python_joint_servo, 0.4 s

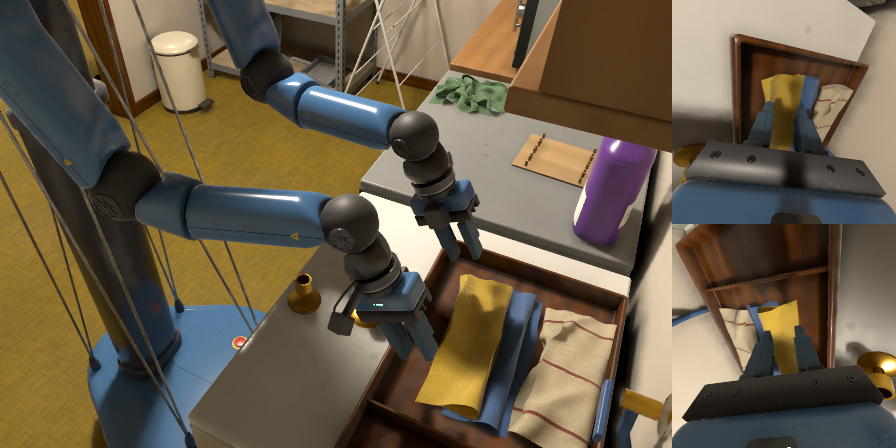R joints -12 20 78 -6 -69 -77, 660 -110 944, 50 1 -87, -87 -1 -50, 30. L joints -13 20 78 -7 -69 -76, 658 113 945, 50 0 -87, 87 1 50, 30. Torso joints 795. Base. Camera 778 -584 1610, -35 66 -67, 88 47 0
right.servo_j([-0.217, 0.355, 1.353, -0.108, -1.199, -1.350])
right.gripper.move(0.030)
left.servo_j([-0.219, 0.348, 1.365, -0.120, -1.206, -1.328])
left.gripper.move(0.030)
torso.move(0.795)
base.move(0.000, 0.000, 0.000)

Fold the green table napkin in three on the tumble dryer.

right.servo_j([-0.217, 0.353, 1.369, -0.107, -1.212, -1.352])
left.servo_j([-0.219, 0.345, 1.382, -0.120, -1.220, -1.330])
